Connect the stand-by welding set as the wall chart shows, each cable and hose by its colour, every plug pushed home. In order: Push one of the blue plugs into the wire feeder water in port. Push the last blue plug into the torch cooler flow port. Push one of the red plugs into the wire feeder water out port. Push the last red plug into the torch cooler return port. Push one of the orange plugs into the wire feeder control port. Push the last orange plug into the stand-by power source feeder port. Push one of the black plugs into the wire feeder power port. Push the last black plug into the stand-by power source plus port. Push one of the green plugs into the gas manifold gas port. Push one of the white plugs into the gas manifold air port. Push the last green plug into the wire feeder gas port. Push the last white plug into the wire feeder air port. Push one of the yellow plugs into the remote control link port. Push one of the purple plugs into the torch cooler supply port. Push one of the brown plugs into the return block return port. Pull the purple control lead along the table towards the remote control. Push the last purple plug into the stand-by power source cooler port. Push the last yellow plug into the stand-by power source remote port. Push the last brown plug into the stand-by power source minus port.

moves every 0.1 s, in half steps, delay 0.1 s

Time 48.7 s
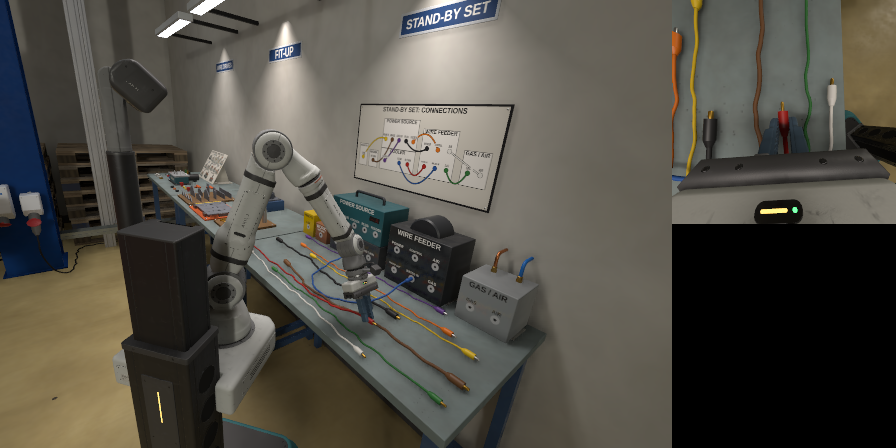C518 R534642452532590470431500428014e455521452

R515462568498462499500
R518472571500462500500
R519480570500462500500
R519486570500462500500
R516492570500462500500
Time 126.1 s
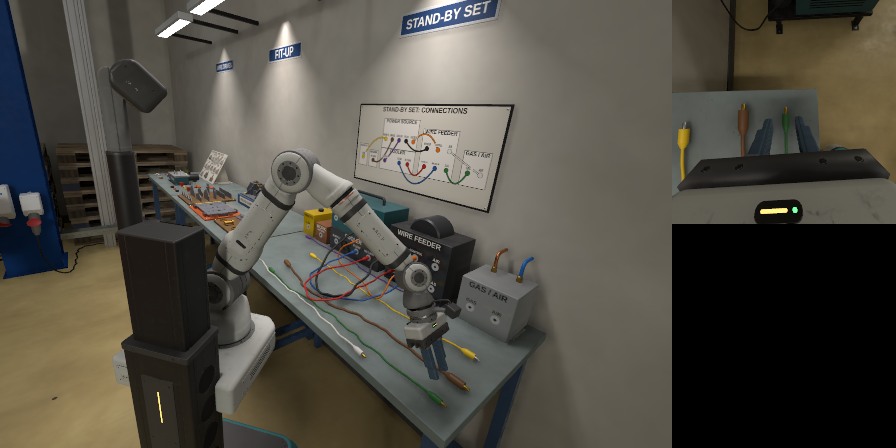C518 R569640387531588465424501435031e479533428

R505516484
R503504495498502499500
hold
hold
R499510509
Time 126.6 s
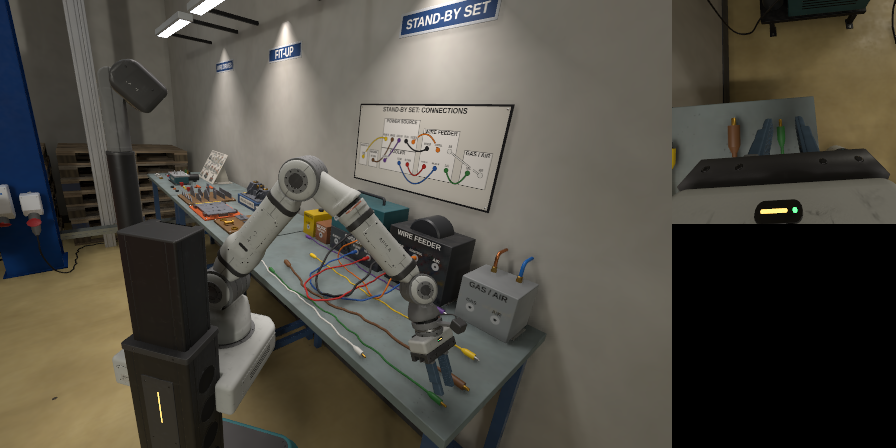C518 R570643384531588463422501438031e481535427

R496522517501500503500
R496532521
R497536522499500502500
R496538517499500502500
R496536509
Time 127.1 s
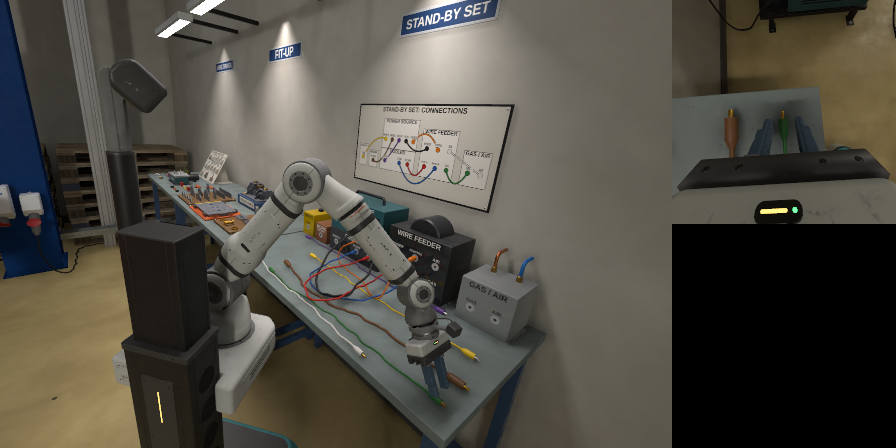C518 R569650388529588463422500438031e485537428

R498530503
R498518503
R499508502
hold
hold
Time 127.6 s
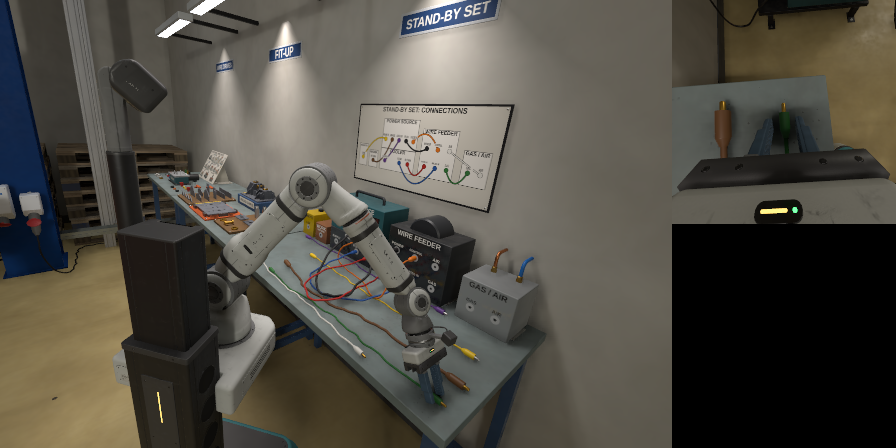C518 R568656389529588463422499438031e487539427

R500500500500500500469
hold
hold
hold
hold
hold
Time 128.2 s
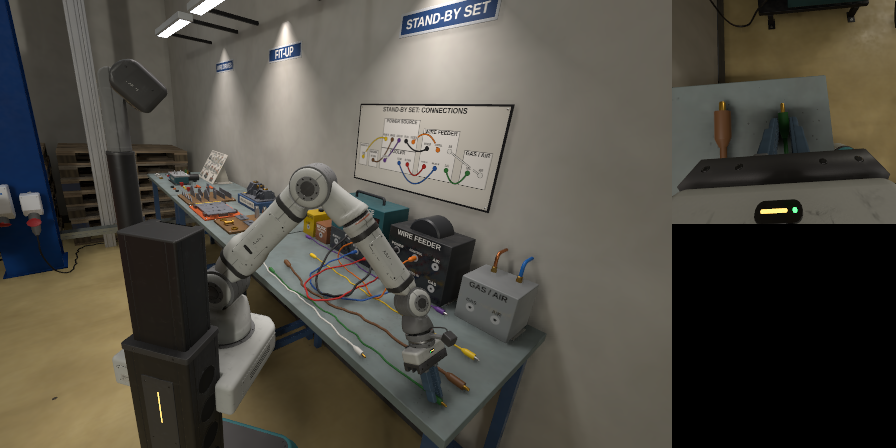C518 R569656389529588463422500438015e487539427

R500496500
R500484500
R501466503500498500500
R504446512500488500500
R511432527500474500500
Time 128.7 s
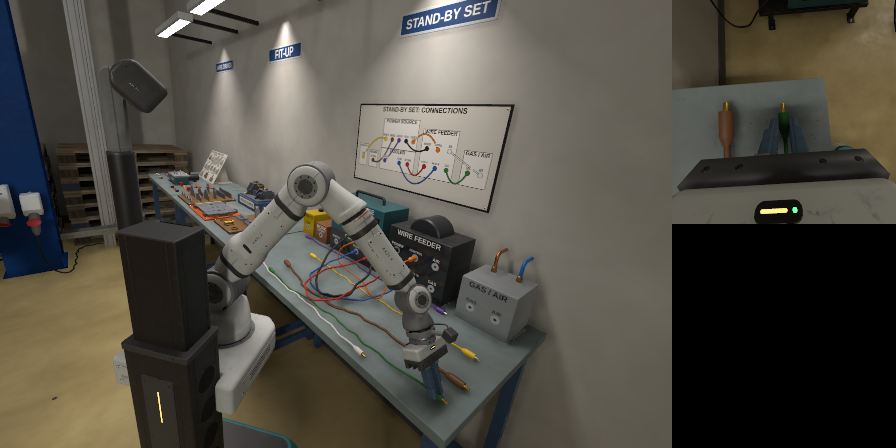C518 R569651390529588464423500436014e483536429

R522438543500466500500
R529452557500464500500
R532468564500462500500
R534474565500462500500
R532482564502462501500
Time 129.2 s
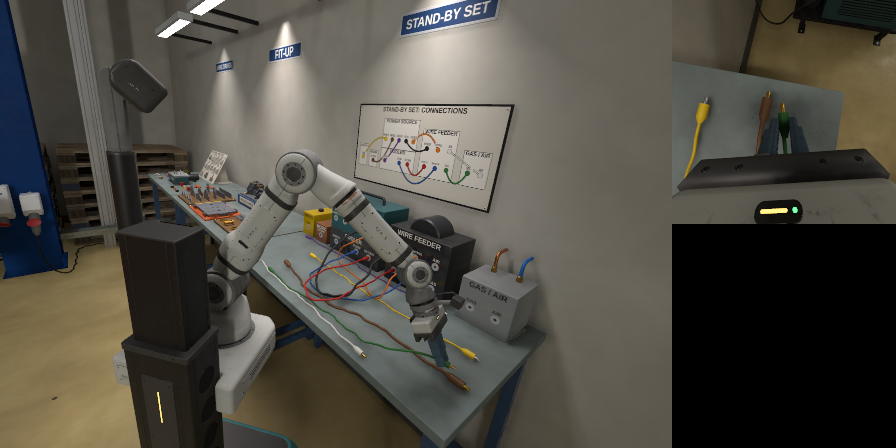C518 R575637403540588474447499415014e478531433

R532488564502462501500
R532492564501462498500
R530494563501462498500
R532498561500462500500
R533500560500462500500
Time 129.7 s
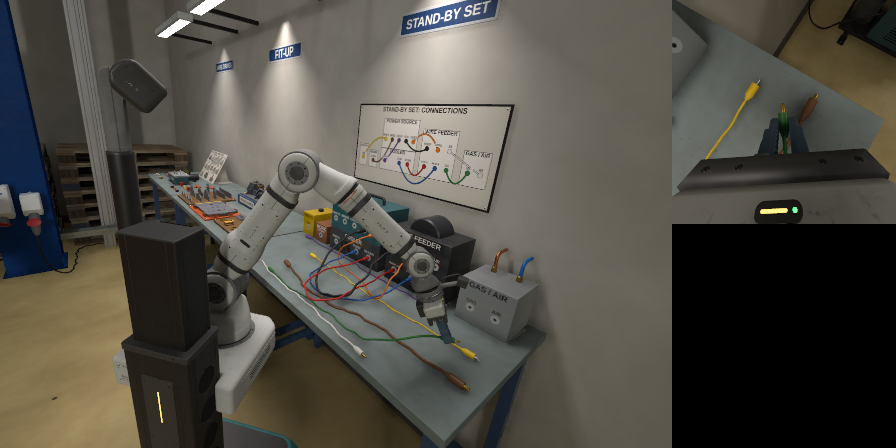C518 R584634421546588490480500402014e480532437

R533504562503462499500
R533504562503462499500
R534506561500462500500
R535508559500460500500
R537510560501462498500
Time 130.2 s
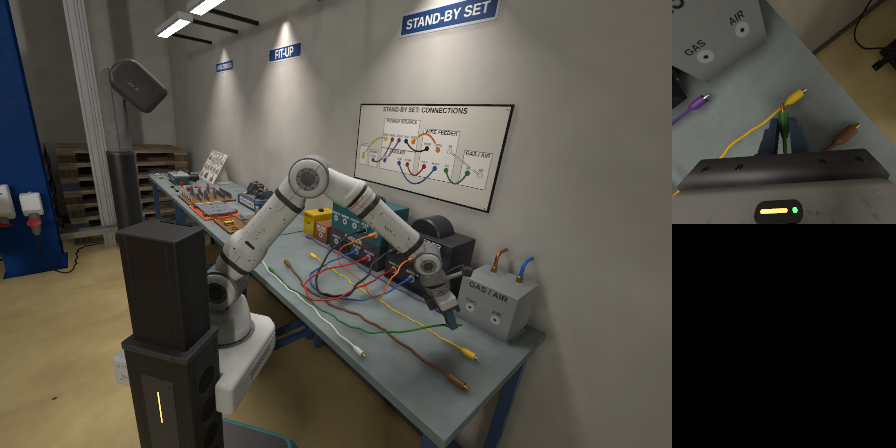C518 R593636437547588507515500401014e487537439

R539512561501462498500
R541514565500462500500
R544516565500462500500
R544518560501464498500
R541518554503468499500
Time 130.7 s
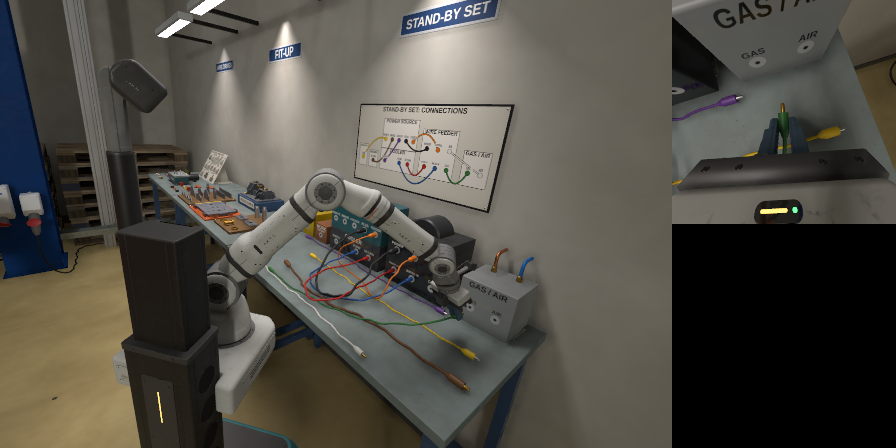C518 R604640454541588523549500413014e498547442

R535516542503476499500
R525512528501484498500
R513506513
hold
hold
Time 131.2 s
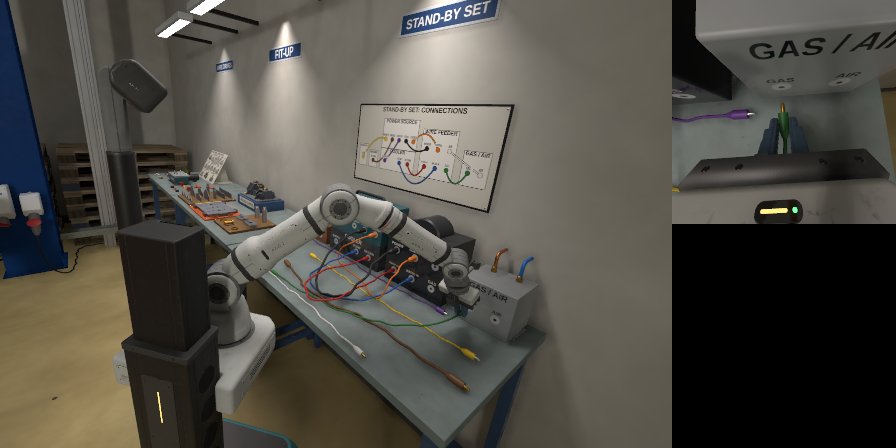C518 R611643462538587530562500422014e504554444

hold
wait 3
R502498501
R505498503
R507498507
R507500507
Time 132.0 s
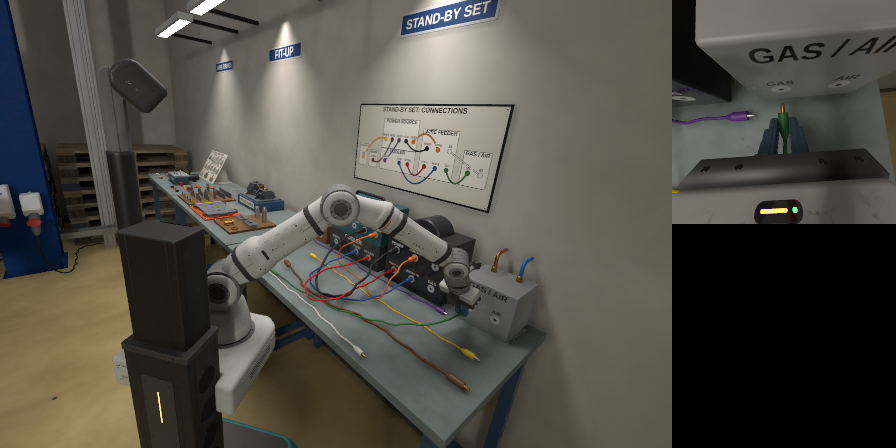C518 R612643463538587530562500421014e505554444

R508498505
R508498505
R508498505
R508498505
R508500505
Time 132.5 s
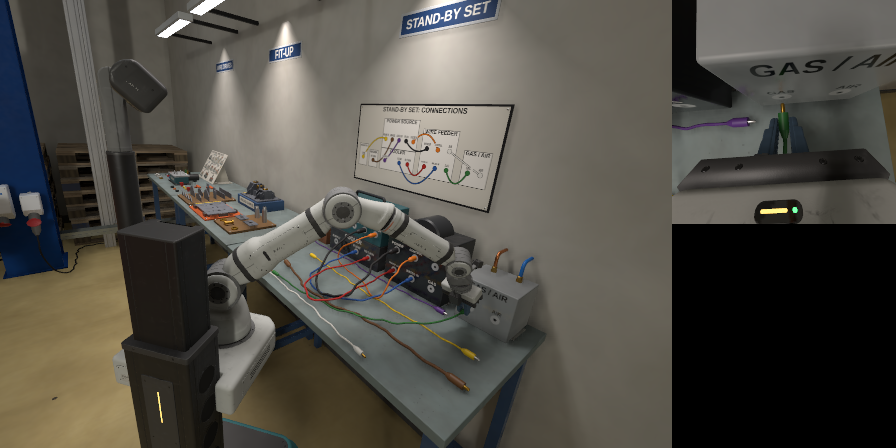C518 R615642465538587530562500422014e506556445

R507500507
R509500508
R508500505
R508500505
R508498505
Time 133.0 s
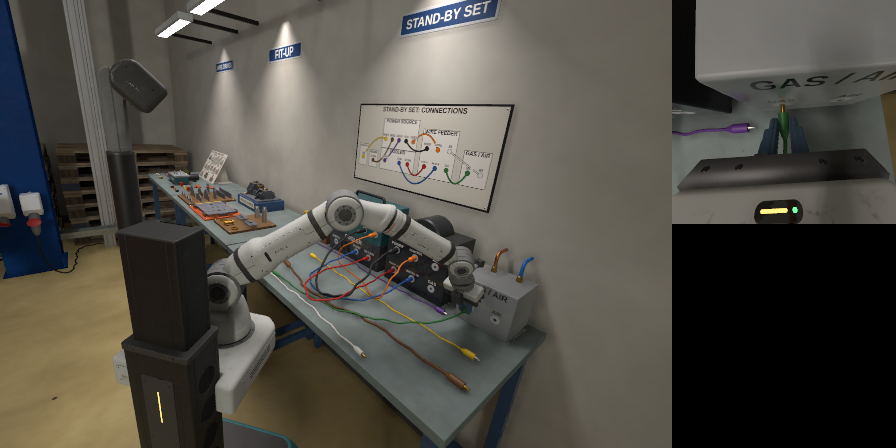C518 R616642466538588530562500422014e508558446

R512500508
R512500508
R512500508
R513500509
R517500511499500497500
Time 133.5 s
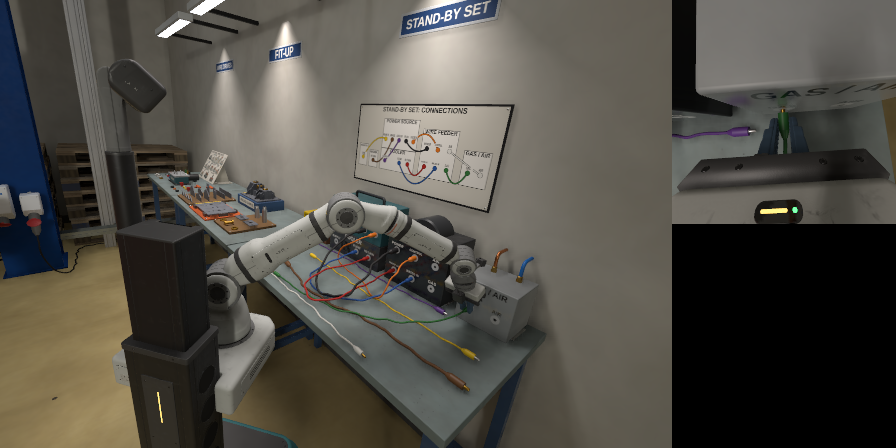C518 R618642467537588530562501422014e509560446

R517500514
R517500514
R519500515
hold
R503502502501500498500
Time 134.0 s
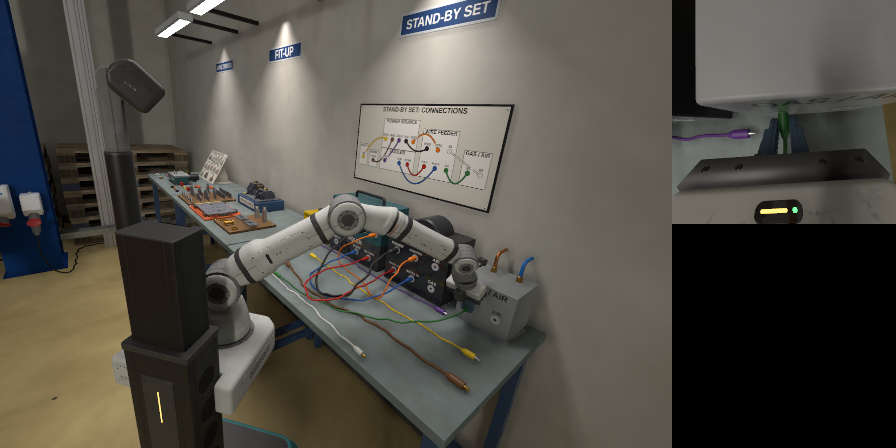C518 R619642468536589529562500422014e510562447

hold
hold
hold
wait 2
R500500500500500500500
hold
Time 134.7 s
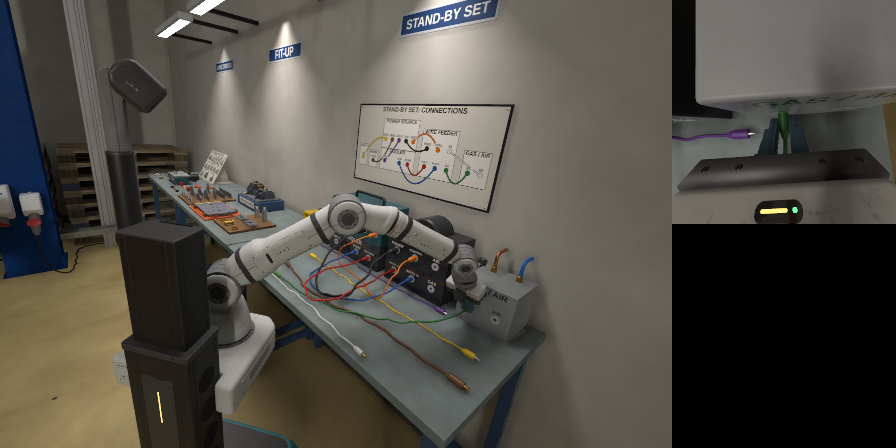C518 R619642468536588530562501422014e509561447

hold
hold
R500500500500500500514
hold
hold
hold
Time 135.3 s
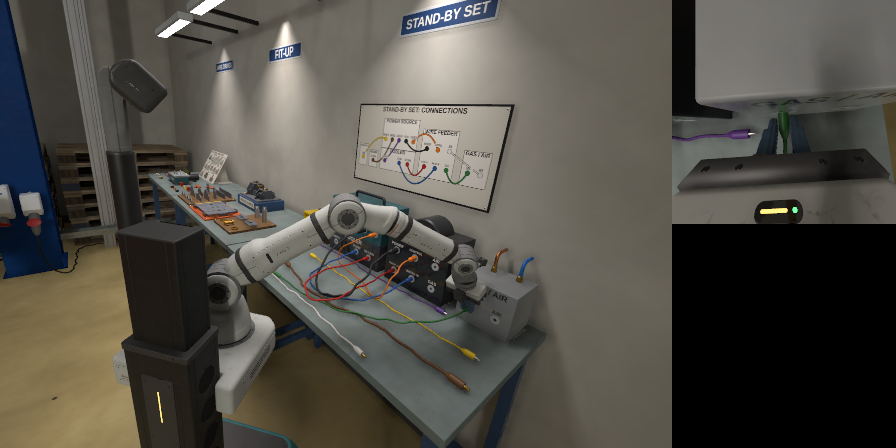C518 R619642468536588530562501422026e509561447

hold
hold
R500498500
R498486496501500496500
R491470492501502496503
R473452482501510498500
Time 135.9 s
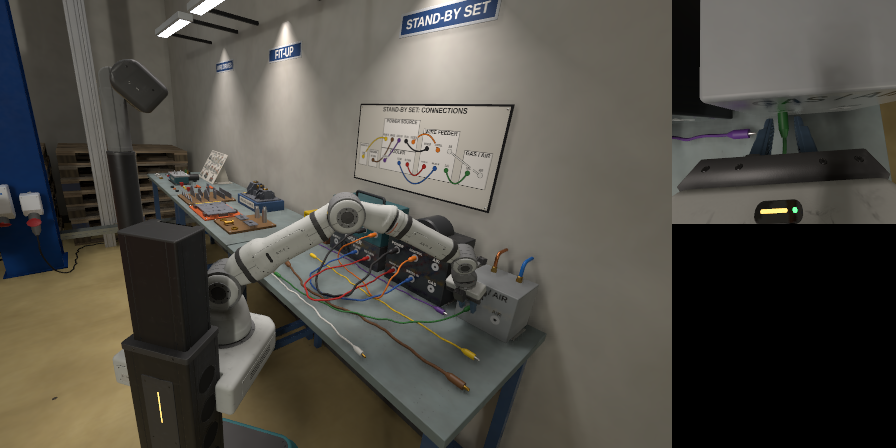C518 R618639467538588530562500421028e507558446

R455444473500518500500
R439448465500526500500
R428460460502534501500
R423474461502536501500
R423480464499536502500
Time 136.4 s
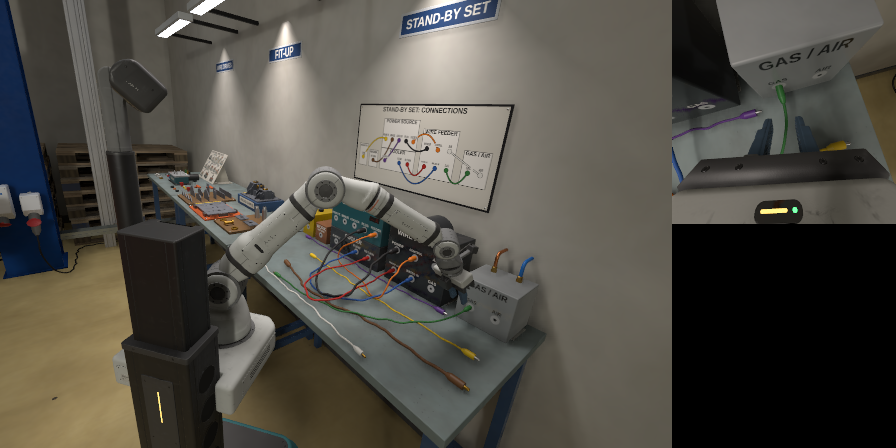C518 R601628458545587520540501408031e490539445

R425486465499536502500
R428490464500536500500
R429494466500536500500
R430496468499536502500
R432500469499536502500
